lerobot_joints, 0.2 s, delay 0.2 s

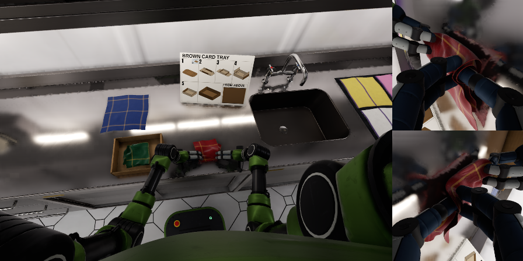R joints 20 -14 94 21 -67 -110, 415 -180 35, 29 80 -53, -15 58 80, 0, tips 0 -7 146, 12 7 148, -12 7 147. L joints -24 -2 83 16 -68 -69, 423 -78 35, 7 -86 -51, 5 51 -86, 0, tips 0 8 146, 12 -4 148, -12 -4 147. Torso joints 840. Base. Camera 97 -10 928, 48 -7 -88, -15 -99 0
{"right_j1.pos": 20.3, "right_j2.pos": -14.1, "right_j3.pos": 93.7, "right_j4.pos": 21.1, "right_j5.pos": -67.5, "right_j6.pos": -109.5, "right_grip.pos": 0, "right_thumb_x.pos": 0.0, "right_thumb_y.pos": -6.8, "right_thumb_z.pos": 145.9, "right_index_x.pos": 11.5, "right_index_y.pos": 6.7, "right_index_z.pos": 148.3, "right_middle_x.pos": -11.5, "right_middle_y.pos": 7.2, "right_middle_z.pos": 147.3, "left_j1.pos": -24.0, "left_j2.pos": -2.5, "left_j3.pos": 82.5, "left_j4.pos": 16.3, "left_j5.pos": -68.0, "left_j6.pos": -69.1, "left_grip.pos": 0, "left_thumb_x.pos": 0.0, "left_thumb_y.pos": 7.6, "left_thumb_z.pos": 145.8, "left_index_x.pos": 11.5, "left_index_y.pos": -3.6, "left_index_z.pos": 147.7, "left_middle_x.pos": -11.5, "left_middle_y.pos": -3.7, "left_middle_z.pos": 146.8, "t1.pos": 840.1, "forward.pos": 0.0, "left.pos": 0.0, "turn_left.pos": 0.0}

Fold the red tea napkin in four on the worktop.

{"right_j1.pos": 20.4, "right_j2.pos": -14.1, "right_j3.pos": 93.7, "right_j4.pos": 21.0, "right_j5.pos": -67.5, "right_j6.pos": -109.5, "right_grip.pos": 13, "right_thumb_x.pos": 0.0, "right_thumb_y.pos": -16.6, "right_thumb_z.pos": 145.6, "right_index_x.pos": 11.5, "right_index_y.pos": 15.8, "right_index_z.pos": 146.7, "right_middle_x.pos": -11.5, "right_middle_y.pos": 15.4, "right_middle_z.pos": 146.9, "left_j1.pos": -24.0, "left_j2.pos": -2.5, "left_j3.pos": 82.5, "left_j4.pos": 16.3, "left_j5.pos": -68.1, "left_j6.pos": -69.1, "left_grip.pos": 13, "left_thumb_x.pos": 0.0, "left_thumb_y.pos": 16.9, "left_thumb_z.pos": 145.3, "left_index_x.pos": 11.5, "left_index_y.pos": -15.8, "left_index_z.pos": 146.2, "left_middle_x.pos": -11.5, "left_middle_y.pos": -15.8, "left_middle_z.pos": 146.5, "t1.pos": 840.1, "forward.pos": 0.0, "left.pos": -0.1, "turn_left.pos": 0.0}
